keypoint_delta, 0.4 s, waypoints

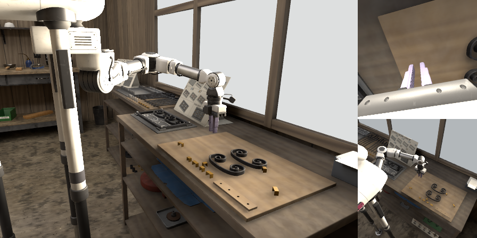R 159 369 1098, 0 100 0, 48 0 -88, 16. Base. Camera 434, 0 28 96, 100 -1 0

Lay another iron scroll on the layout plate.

R575500372500500499500500498 B500500500
